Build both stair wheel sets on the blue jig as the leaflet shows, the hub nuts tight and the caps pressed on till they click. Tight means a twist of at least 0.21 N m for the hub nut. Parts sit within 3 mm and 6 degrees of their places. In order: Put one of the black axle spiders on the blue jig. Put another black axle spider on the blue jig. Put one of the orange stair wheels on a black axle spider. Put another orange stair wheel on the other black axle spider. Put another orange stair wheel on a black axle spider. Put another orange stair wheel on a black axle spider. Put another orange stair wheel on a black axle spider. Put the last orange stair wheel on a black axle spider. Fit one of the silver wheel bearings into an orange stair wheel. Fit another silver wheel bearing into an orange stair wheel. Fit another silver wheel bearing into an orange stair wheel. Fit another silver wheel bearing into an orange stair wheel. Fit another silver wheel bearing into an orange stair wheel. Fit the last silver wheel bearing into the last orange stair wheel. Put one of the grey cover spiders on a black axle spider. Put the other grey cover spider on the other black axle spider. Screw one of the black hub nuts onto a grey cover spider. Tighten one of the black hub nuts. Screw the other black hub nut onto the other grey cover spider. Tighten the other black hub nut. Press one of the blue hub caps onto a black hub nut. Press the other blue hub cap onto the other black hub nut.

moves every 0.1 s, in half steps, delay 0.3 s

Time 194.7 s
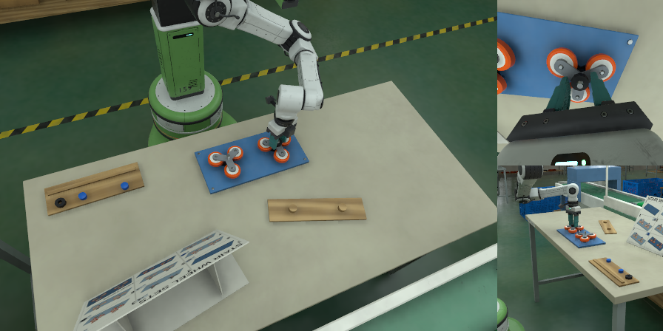C558 R545747426501600500561500579040e557697508

R500498500500406500500e502498500
R500498500500432500500
R498498500500466500500
hold
R500500500
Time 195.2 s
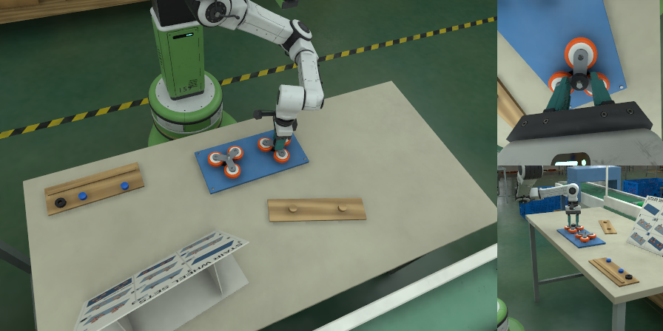C558 R545747427500600500477500597040e556698508

R500500500500502500460
hold
R500500500
hold
hold
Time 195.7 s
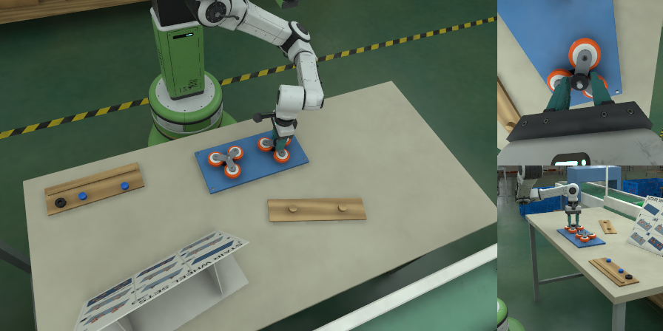C558 R545747426500600500476500597040e556698508

hold
hold
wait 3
R500500500500532500500
R500500500500566500500e522462501
R500500500500592500500
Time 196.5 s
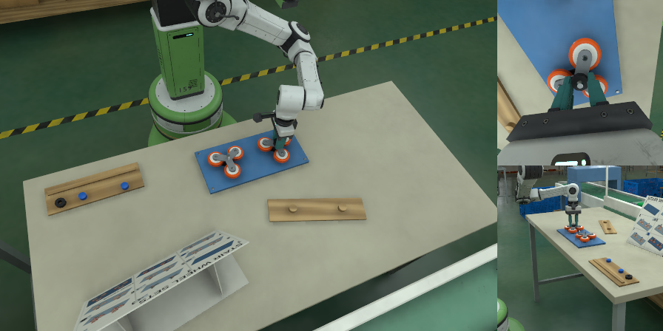C558 R545747426500600500476500597029e556698508

R500500500500602500500
R500500500500608500500
R500500500500608500500e529446493
R500500500500608500500
R500500500500608500500
